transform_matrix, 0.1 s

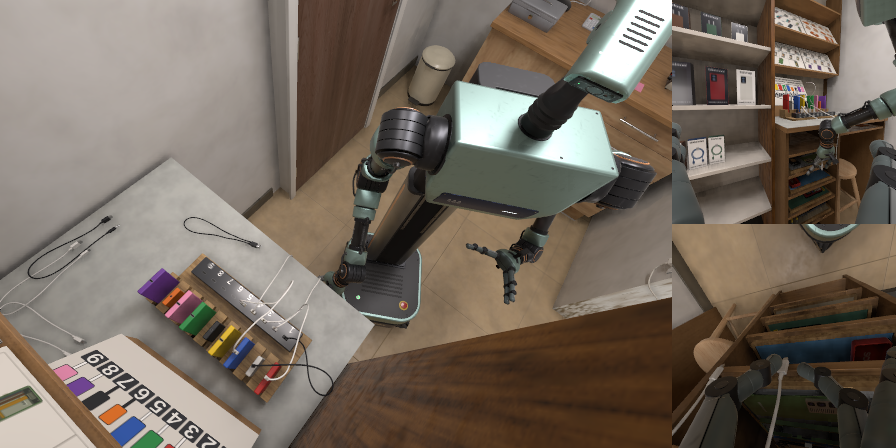R 244 -324 639, 11 -35 -93, 66 73 -20, 54, tips 0 -9 145, 12 104 128, -12 21 147. L 164 170 934, 56 -80 20, -81 -58 -5, 126, tips 0 96 132, 12 -103 128, -12 -103 128. Base. Camera 544 -367 1848, -44 4 -90, -15 98 12
right matrix: -0.746 0.657 0.110 0.244 0.589 0.728 -0.350 -0.324 -0.310 -0.197 -0.930 0.639; gripper: 0.054; thumb: 0.000 -0.009 0.145; index: 0.012 0.104 0.128; middle: -0.012 0.021 0.147
left matrix: -0.154 -0.814 0.560 0.164 0.138 -0.579 -0.804 0.170 0.978 -0.047 0.201 0.934; gripper: 0.126; thumb: 0.000 0.096 0.132; index: 0.012 -0.103 0.128; middle: -0.012 -0.103 0.128
base: 0.000 0.000 0.000

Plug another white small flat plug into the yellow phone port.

right matrix: -0.754 0.647 0.115 0.246 0.579 0.737 -0.349 -0.325 -0.310 -0.197 -0.930 0.637; thumb: 0.000 -0.010 0.145
left matrix: -0.154 -0.814 0.560 0.164 0.137 -0.579 -0.804 0.170 0.978 -0.047 0.201 0.934
